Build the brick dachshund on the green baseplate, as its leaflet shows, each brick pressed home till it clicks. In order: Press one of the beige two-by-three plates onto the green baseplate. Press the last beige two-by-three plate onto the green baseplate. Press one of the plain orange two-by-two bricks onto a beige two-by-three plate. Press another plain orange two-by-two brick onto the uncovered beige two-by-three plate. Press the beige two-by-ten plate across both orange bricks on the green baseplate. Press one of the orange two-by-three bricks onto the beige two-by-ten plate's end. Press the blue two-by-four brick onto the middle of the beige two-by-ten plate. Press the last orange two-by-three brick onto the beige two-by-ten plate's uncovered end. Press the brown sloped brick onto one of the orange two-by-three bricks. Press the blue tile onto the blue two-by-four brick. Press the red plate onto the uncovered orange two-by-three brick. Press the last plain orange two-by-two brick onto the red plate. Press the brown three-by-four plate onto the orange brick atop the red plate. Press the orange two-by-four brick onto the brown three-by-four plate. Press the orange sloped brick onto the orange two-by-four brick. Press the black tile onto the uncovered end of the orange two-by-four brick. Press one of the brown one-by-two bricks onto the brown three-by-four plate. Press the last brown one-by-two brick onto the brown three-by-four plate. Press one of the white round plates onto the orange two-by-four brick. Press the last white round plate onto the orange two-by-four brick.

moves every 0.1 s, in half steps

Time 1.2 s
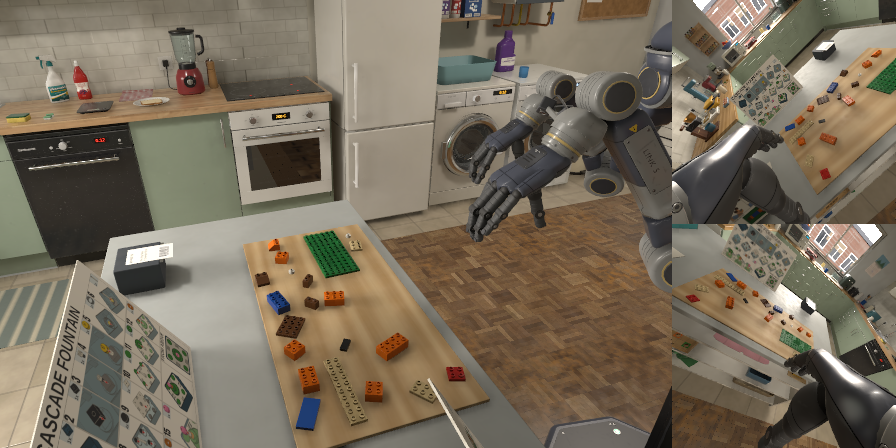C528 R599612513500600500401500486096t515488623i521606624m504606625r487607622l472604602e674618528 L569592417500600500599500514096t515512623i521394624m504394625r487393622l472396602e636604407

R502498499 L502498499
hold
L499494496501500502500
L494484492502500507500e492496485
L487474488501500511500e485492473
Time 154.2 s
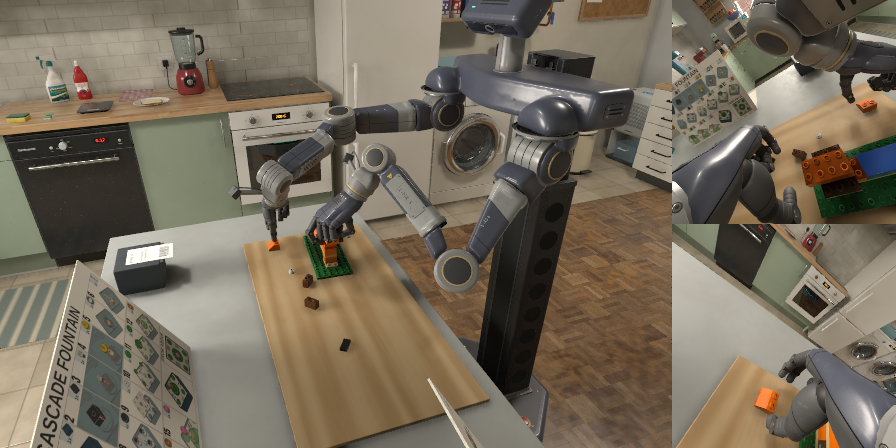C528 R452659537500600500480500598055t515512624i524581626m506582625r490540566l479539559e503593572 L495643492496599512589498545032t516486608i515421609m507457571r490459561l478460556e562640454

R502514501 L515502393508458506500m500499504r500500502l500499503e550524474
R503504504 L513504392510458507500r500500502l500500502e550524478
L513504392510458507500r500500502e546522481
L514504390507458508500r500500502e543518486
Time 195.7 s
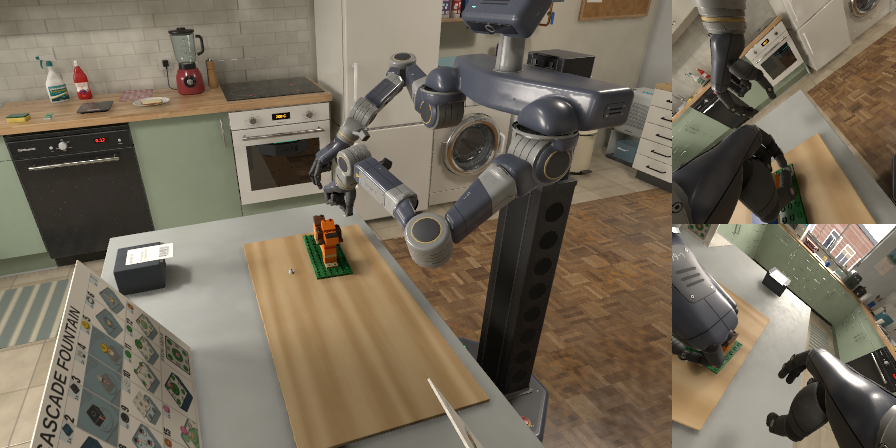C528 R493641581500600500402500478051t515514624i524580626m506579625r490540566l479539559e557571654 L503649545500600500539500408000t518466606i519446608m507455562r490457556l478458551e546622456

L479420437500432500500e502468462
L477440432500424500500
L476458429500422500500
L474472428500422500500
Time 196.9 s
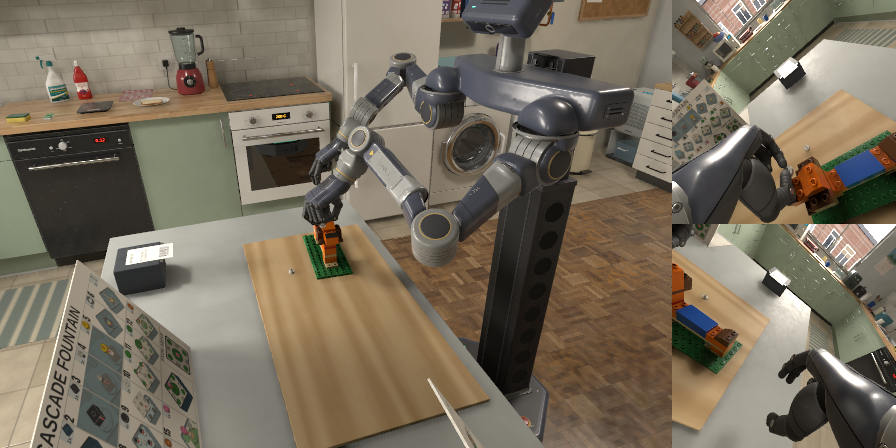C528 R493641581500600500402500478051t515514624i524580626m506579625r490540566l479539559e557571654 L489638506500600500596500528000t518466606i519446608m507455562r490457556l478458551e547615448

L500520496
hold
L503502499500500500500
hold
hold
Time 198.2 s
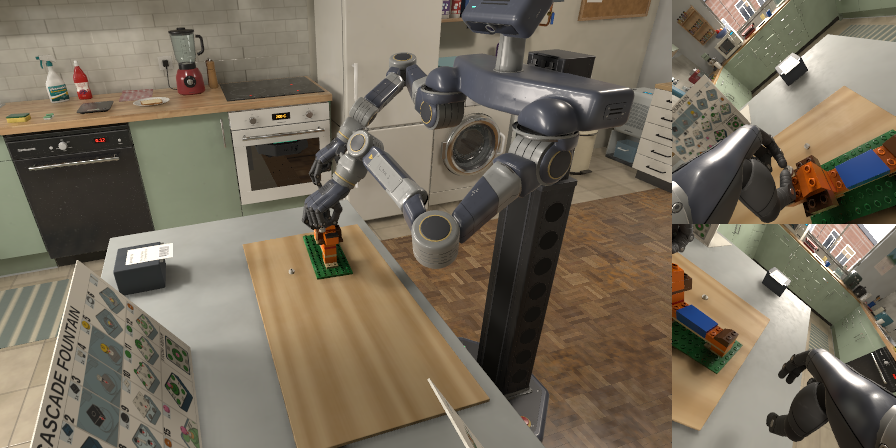C528 R493641581500600500402500478051t515514624i524580626m506579625r490540566l479539559e557571654 L488641505500600500595500531000t518466606i519446608m507455562r490457556l478458551e548617448

L506506501
L509502500502500501500
L511500501
L512500499
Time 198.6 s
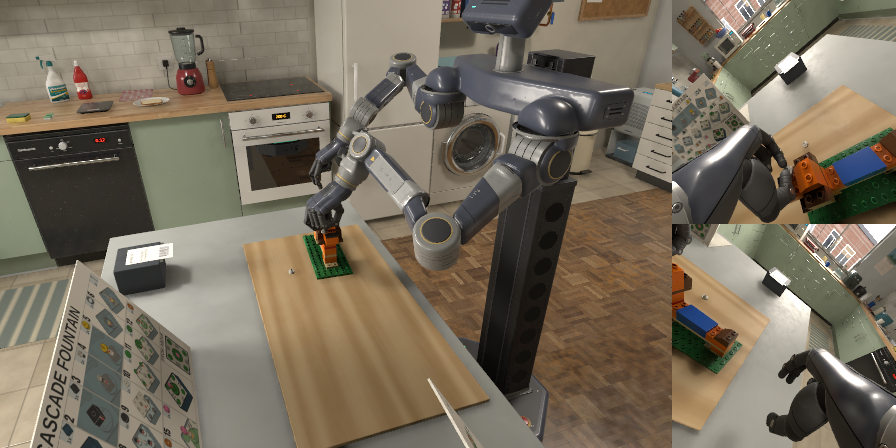C528 R493641581500600500402500478051t515514624i524580626m506579625r490540566l479539559e557571654 L490642506500600500595500531000t518466606i519446608m507455562r490457556l478458551e549618448

L511500501t499495498i501506496
L509500500
L507500499
L505500498
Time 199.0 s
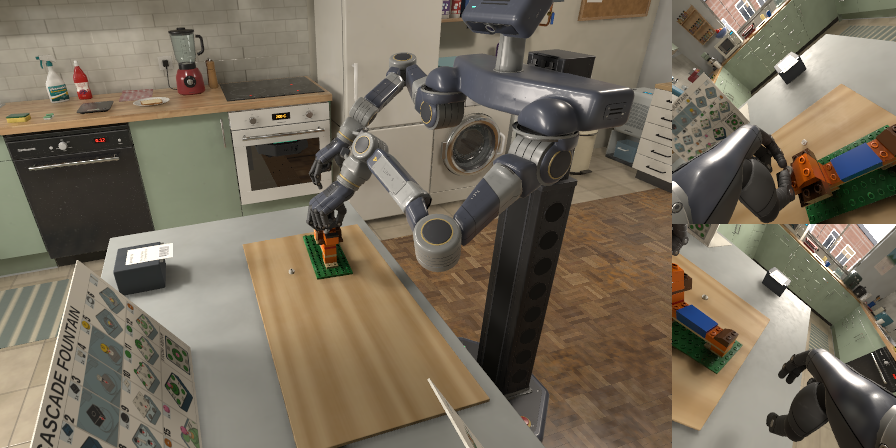C528 R493641581500600500402500478051t515514624i524580626m506579625r490540566l479539559e557571654 L491642506500600500595500531000t517466607i519446608m507455562r490457556l478458551e549618448

L504502500
L503504499
L503502499
hold
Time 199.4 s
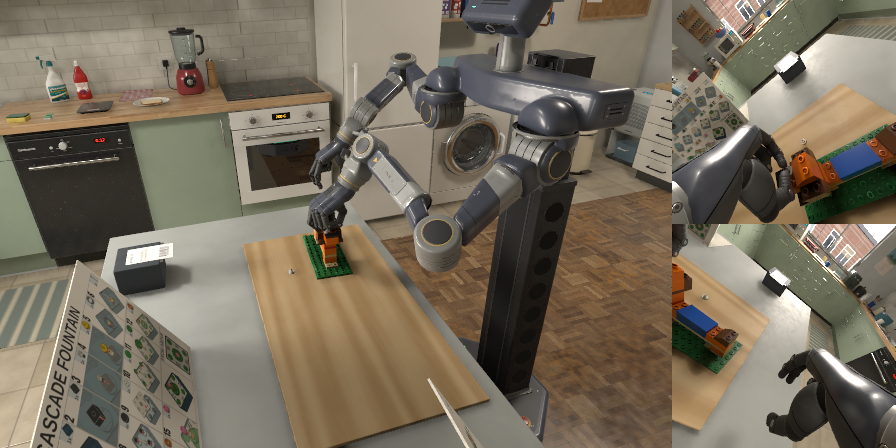C528 R493641581500600500402500478051t515514624i524580626m506579625r490540566l479539559e557571654 L491643506500600500595500531000t517466607i519447608m507455562r490457556l478458551e549619448

hold
L503504499t501494497
L503508499
L503510499
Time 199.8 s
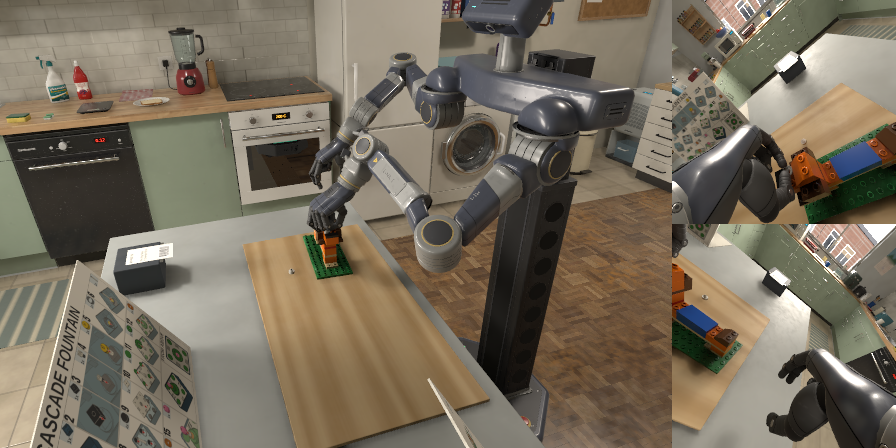C528 R493641581500600500402500478051t515514624i524580626m506579625r490540566l479539559e557571654 L491643506500600500595500531000t517466607i519447607m507455562r490457556l478458551e549619448

L503510499
L503508499
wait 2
L502504501t501497499i501503499
L502500501t500500501i500501500
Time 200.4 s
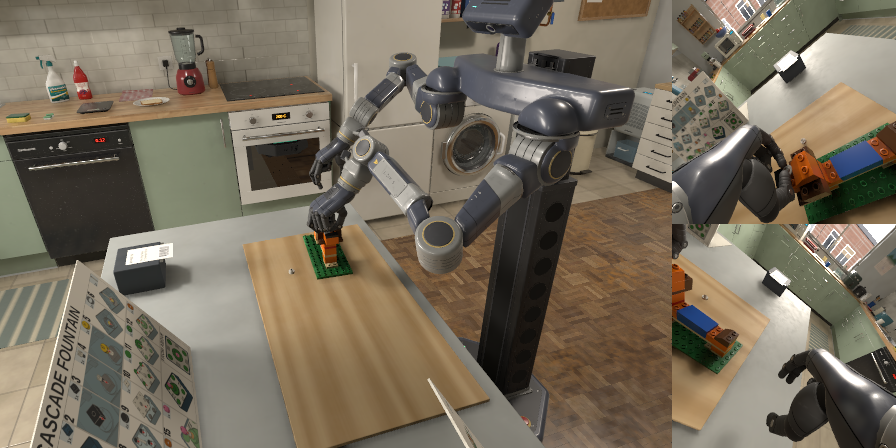C528 R493641581500600500402500478051t515514624i524580626m506579625r490540566l479539559e557571654 L491644506499600500595500532000t517466606i519446607m507455562r490457556l478458551e550619447

Lt500502500i500498500
L502498501500502500500t500504501i499497500
L496488498500510500500t500505500i499495500
L488478496500522500500t500507500i499490500m500501503r500501502l500501501
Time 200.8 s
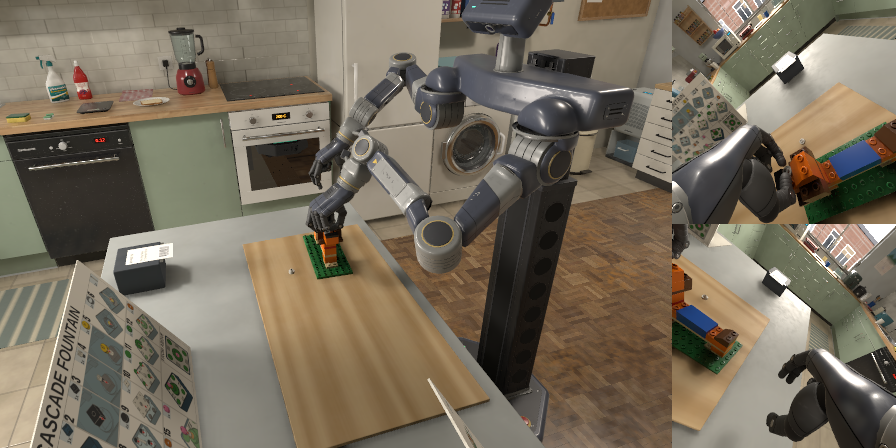C528 R493641581500600500402500478051t515514624i524580626m506579625r490540566l479539559e557571654 L491644506500600500595500530004t517468607i519444607m507455562r490457556l478458551e549619447

L478482495500540500500t500503499m500501507r500504504l501502505e507480474
L468490497500554500500m500501509r500501505l500501504
L461498498500566500500t501499500r500501503l501502504
L456504497502572501500t501499500m499500505r500499504l500501504
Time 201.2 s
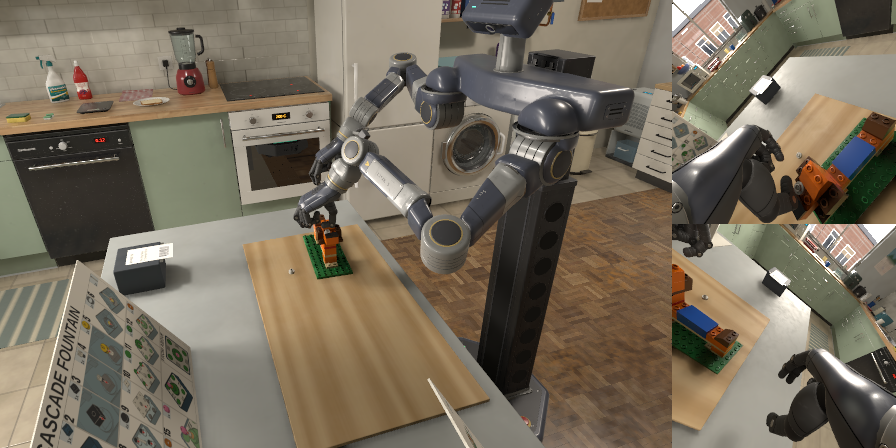C528 R493641581500600500402500478051t515514624i524580626m506579625r490540566l479539559e557571654 L484641506501600500600499490012t517472606i518435607m507457571r490459561l478460555e551616442

L454508494502574501500l501501504
L454514494502576501500r500499503l500499503
L454524497502576501500m500500501r500500502l500500502
L456538497501574503500l500500501
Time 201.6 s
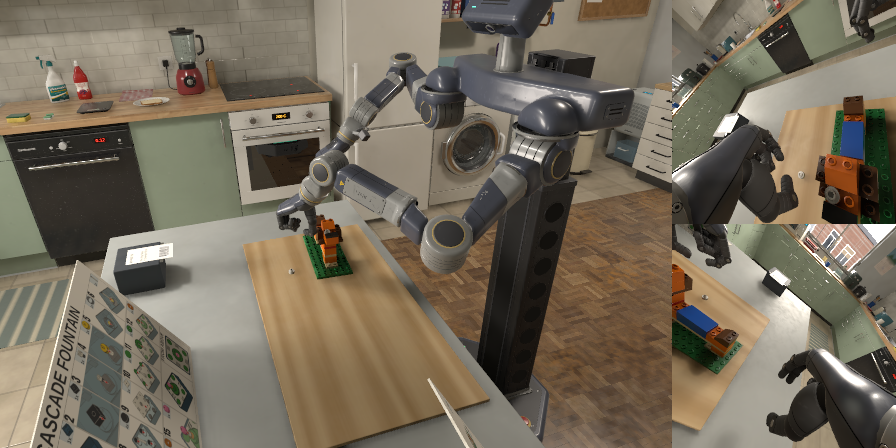C528 R493641581500600500402500478051t515514624i524580626m506579625r490540566l479539559e557571654 L473645505502600500579499438011t518472606i518435607m506457574r490458564l478461559e551615442

L463558497501566503500r500501501
L472572497501558503500r500501501
L486572497499544502500e481506540
L495564497499530502500e487504529
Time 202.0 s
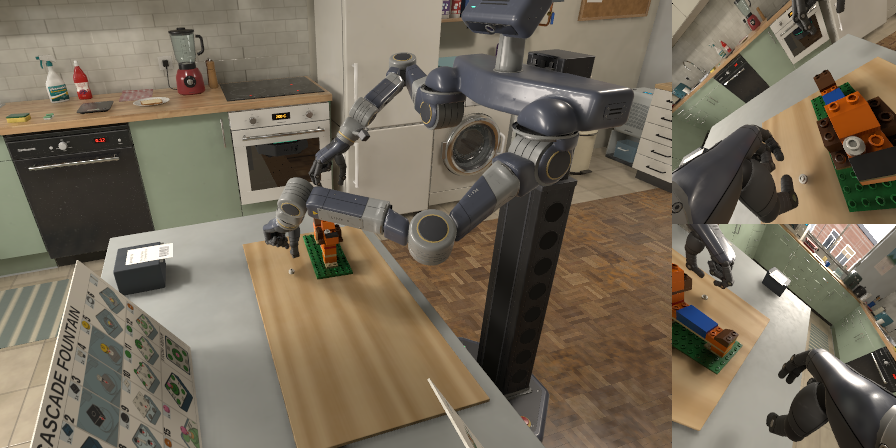C528 R493641581500600500402500478051t515514624i524580626m506579625r490540566l479539559e557571654 L466659505501600500546499411011t518472606i518435607m506457574r490459566l478461560e546617451

L502548496499516502500
L504530497500506500500
L503512499
L503502499
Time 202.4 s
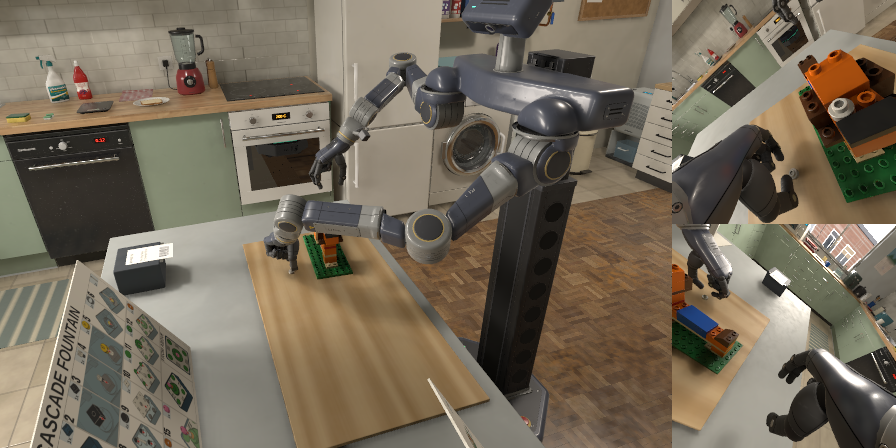C528 R493641581500600500402500478051t515514624i524580626m506579625r490540566l479539559e557571654 L466667505501600500539499408011t518472606i518435607m506457574r490460566l478461560e545618454

hold
hold
L504504497501500503500
L504508497
L503512499
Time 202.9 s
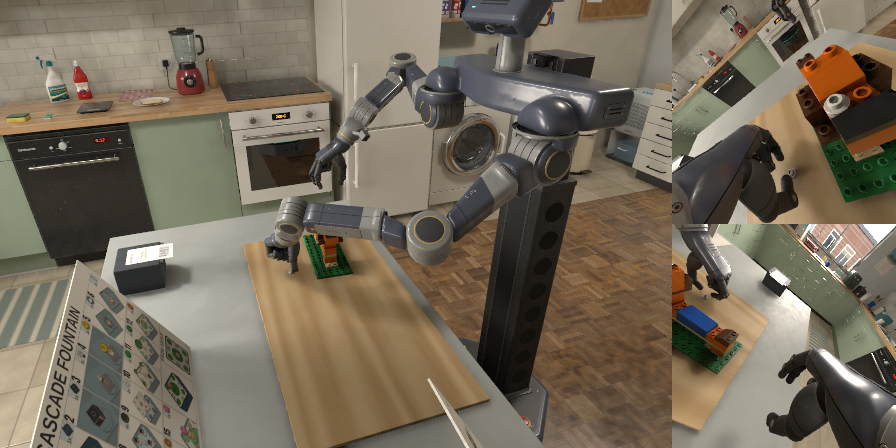C528 R493641581500600500402500478051t515514624i524580626m506579625r490540566l479539559e557571654 L466668505500600500539500408011t518472606i518435607m506457574r490460566l478461560e546619454

L503514499
L503514499
L503510499
hold
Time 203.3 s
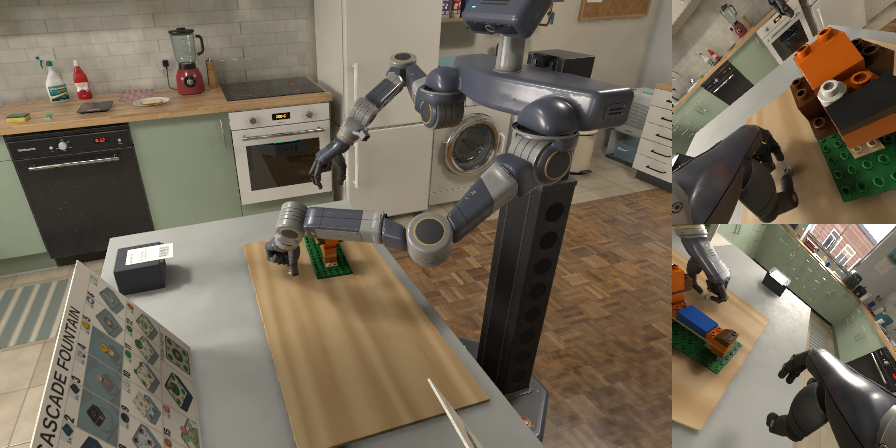C528 R493641581500600500402500478051t515514624i524580626m506579625r490540566l479539559e557571654 L466671505500600500539500408011t518472606i518435607m506457574r490460566l478461560e546620454

hold
hold
Lt500495500i500505500
hold
Li500505500
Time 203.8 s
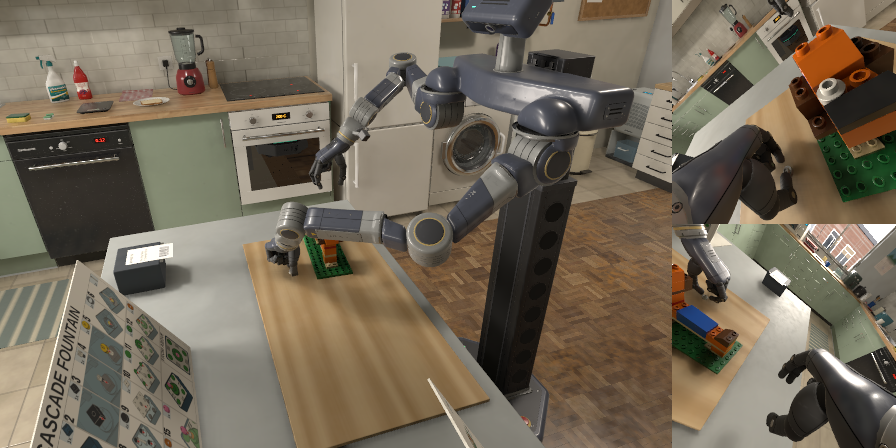C528 R493641581500600500402500478051t515514624i524580626m506579625r490540566l479539559e557571654 L466671505500600500539500408005t518468606i518439608m506457574r490460566l478461560e546620454

Lt500498500i501505500
Li501505500
Lt500498500i501505500
Lt500497500i500505500
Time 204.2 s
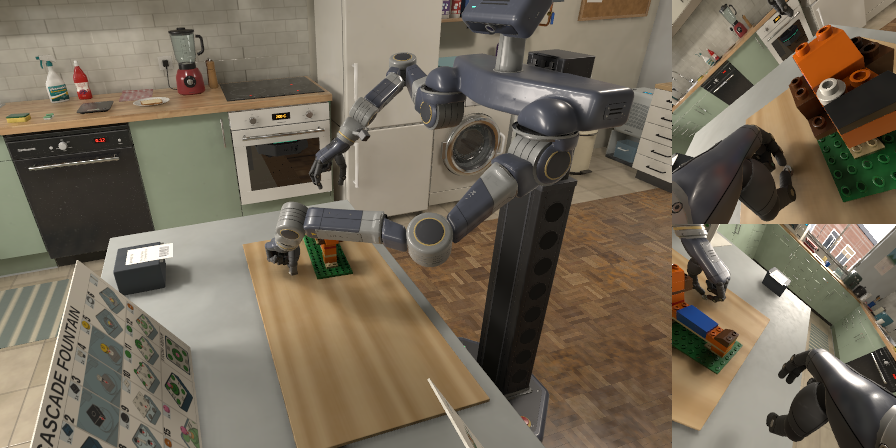C528 R493641581500600500402500478051t515514624i524580626m506579625r490540566l479539559e557571654 L466671505500600500539500408000t518466606i519444608m506457574r490460566l478461560e546620454

Lt500497500i500505500
Lt500497500i500504500
Lt500499498i500502498
Lt500497497i501504496m500500498r500500498l501499498
Lt500496497i501505496m500500497r500500497
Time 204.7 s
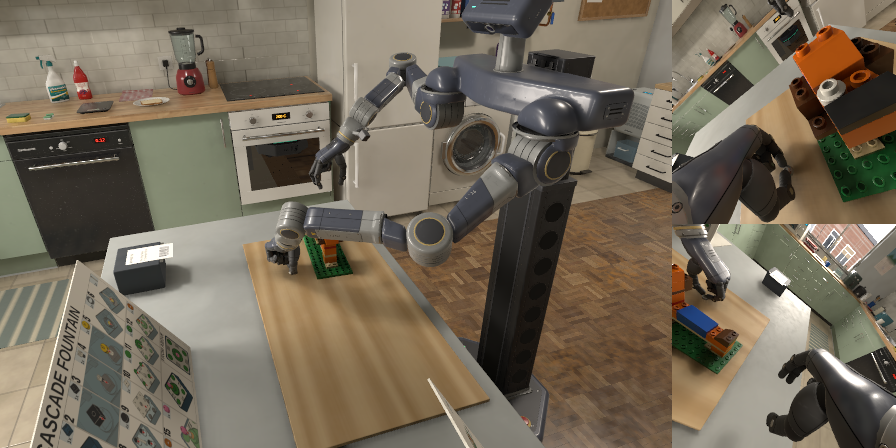C528 R493641581500600500402500478051t515514624i524580626m506579625r490540566l479539559e557571654 L466671505500600500539500408000t517465606i519446608m506457574r490460565l479461559e546620454

L503496499t501495497m500500497l501500497
L503492499t501494497i501506497m500500497r500500497l501500498
L503486499m500500497r500500497l500500498
L503480499m500500497l500500498
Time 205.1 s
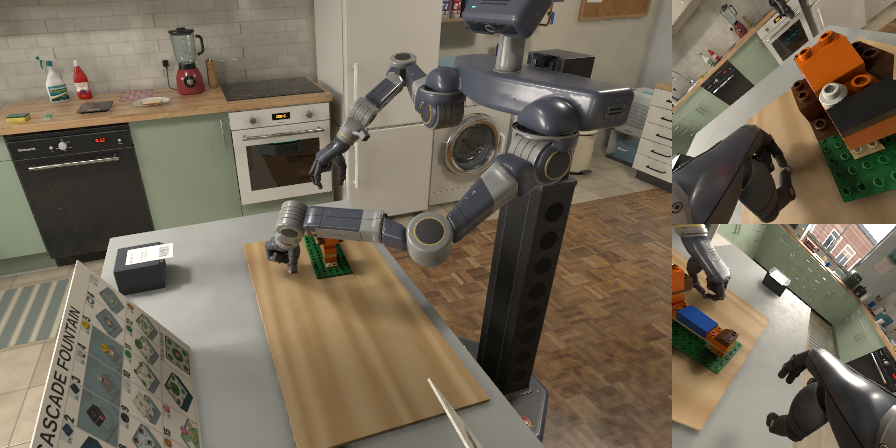C528 R493641581500600500402500478051t515514624i524580626m506579625r490540566l479539559e557571654 L466669505500600500539500408000t518465606i519446608m506457569r490460561l479460556e546620454

L503482499m500500497r500500497l500500498
hold
Lm500500497r500499497l500499498
hold
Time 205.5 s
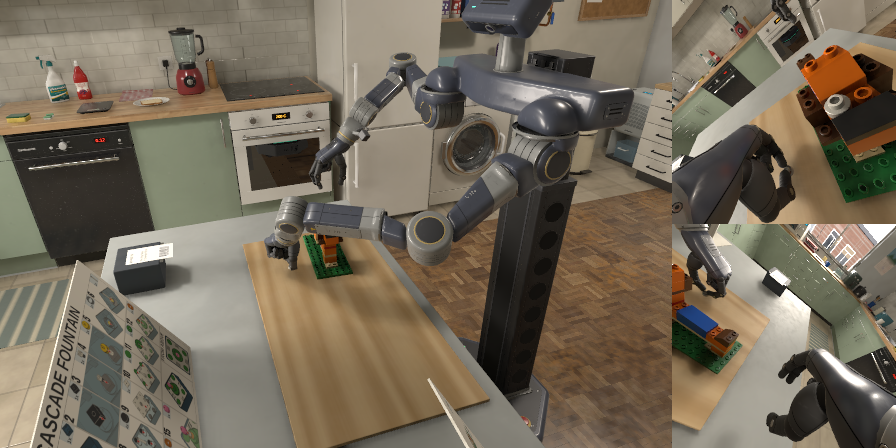C528 R493641581500600500402500478051t515514624i524580626m506579625r490540566l479539559e557571654 L466667505500600500539500408000t518465606i519446608m506457566r490459558l479460553e546619454

hold
L518494487m500499498r499499498l500499498
L536492474
L555494459
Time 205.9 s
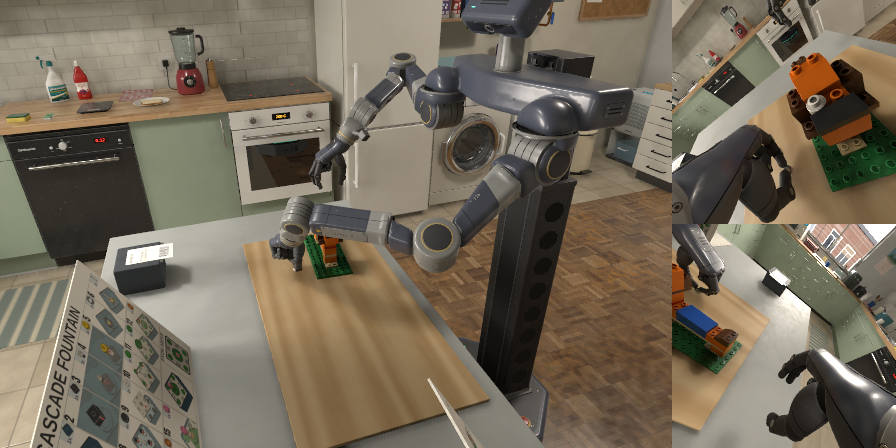C528 R493641581500600500402500478051t515514624i524580626m506579625r490540566l479539559e557571654 L470667502500600500539500408000t518465606i519446608m506456564r490458556l478459551e549621450

L570496448e556526441
L578498441e565528439
L580500442e570530448
L568504452e562526463
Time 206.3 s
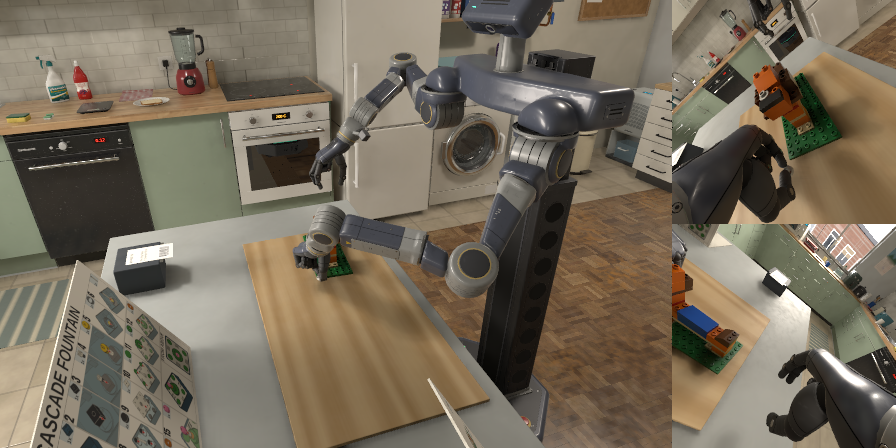C528 R493641581500600500402500478051t515514624i524580626m506579625r490540566l479539559e557571654 L487666489499600500540500408000t518465606i519446608m506456563r490458556l478459551e564628437

L552510464
L529518479
L511520492
L503516499
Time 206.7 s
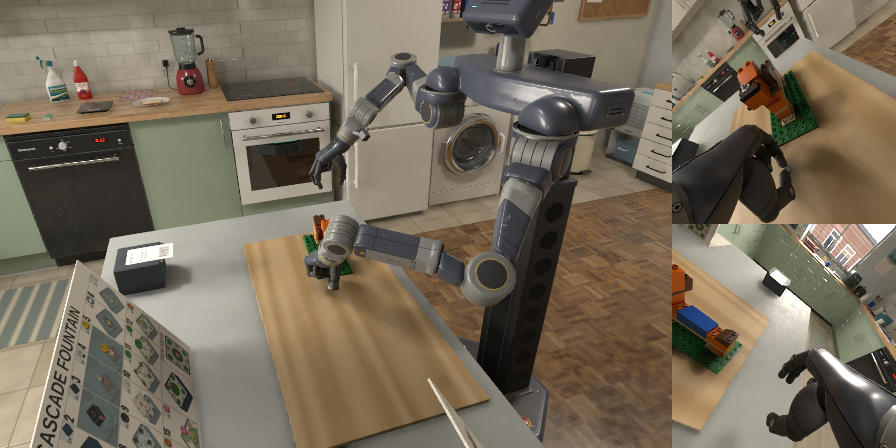C528 R493641581500600500402500478051t515514624i524580626m506579625r490540566l479539559e557571654 L492670485500600500539500408000t518465606i519446608m506456563r490458556l478459551e571632434

L502508501
hold
R503498499
L501500498
hold
Lt500496498i501505497r500499500
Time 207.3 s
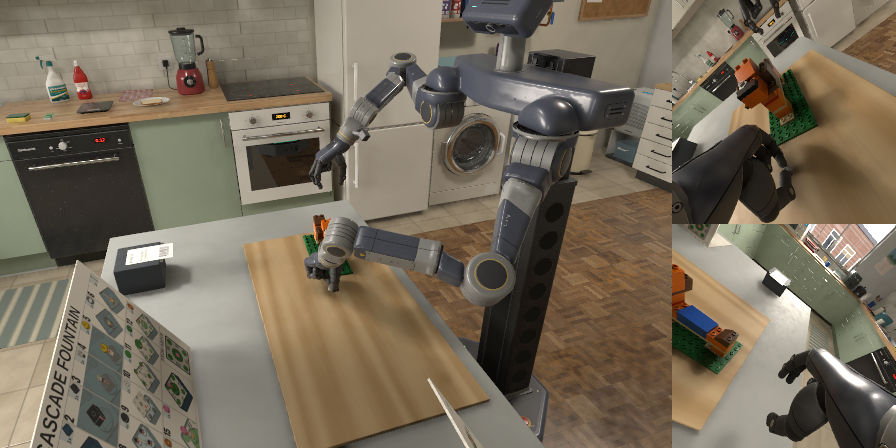C528 R493641581500600500402500478051t515514624i524580626m506579625r490540566l479539559e557571654 L492671485500600500539500408000t518465606i519446608m506456563r490458556l478459551e571632435

L503498499t500499499i500502499
Lt500501500i500499500r500501500
Lt500502500i500498500r500501500
Lt500504501i499496500
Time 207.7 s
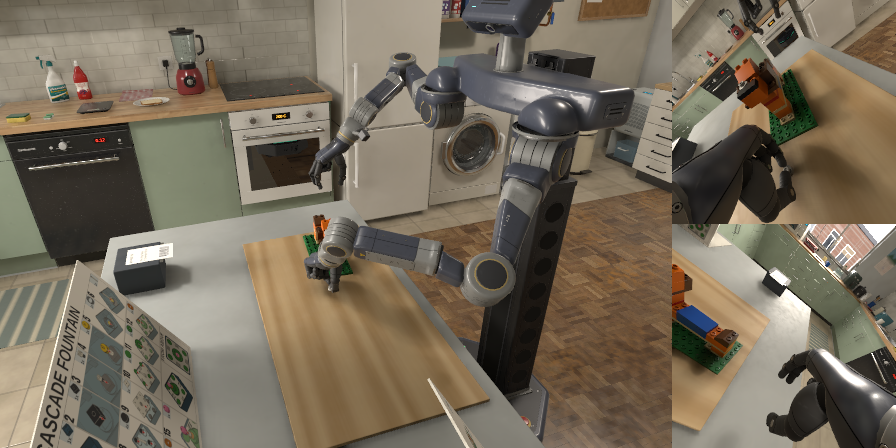C528 R493641581500600500402500478051t515514624i524580626m506579625r490540566l479539559e557571654 L492671485500600500539500408002t518467606i519445608m506456563r490459556l478459551e571632435

Lt500508500i499489500m500501504r500500503l500501502
Lt500505501m500500506r500501503l501502505
Lt500502500m500500506r500501507l500501504
Lm500500506
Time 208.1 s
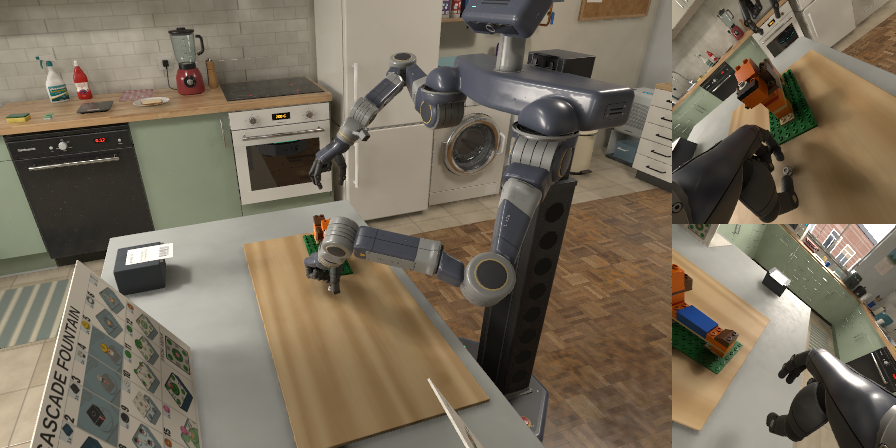C528 R493641581500600500402500478051t515514624i524580626m506579625r490540566l479539559e557571654 L492671485500600500539500408012t518472607i518434608m506456569r490460561l478460555e571632435

Lm500500505r500500503l500500502
L502496501r500500502
L502484501500490500500m500500502r500500502
L503470499500480500500r500500502l500500502
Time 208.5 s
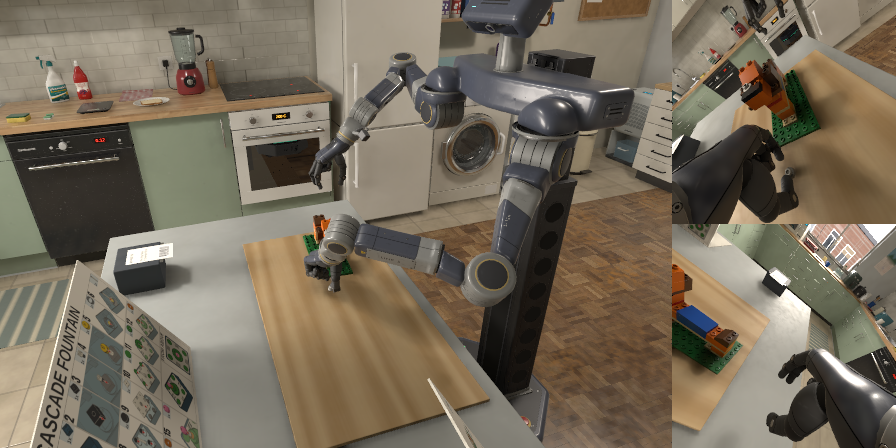C528 R493641581500600500402500478051t515514624i524580626m506579625r490540566l479539559e557571654 L492670485500600500542500409012t518472607i518434608m506456574r490460564l478460557e571632434

L502466496499468502500r500500502
L501472498499464502500
L502492501500476500500l501500501
L503512499500490500500
